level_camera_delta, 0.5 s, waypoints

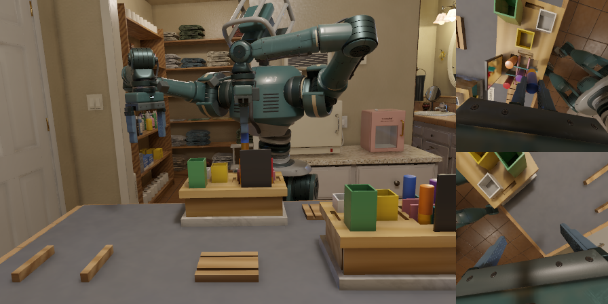R -231 120 944, 0 100 0, -46 0 -89, 110. L 42 112 955, -1 100 0, 6 0 100, 21. Base. Camera 365, -1 18 98, 100 4 0

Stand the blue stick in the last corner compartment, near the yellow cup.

R500500500 L496543504500500501480 B500500500
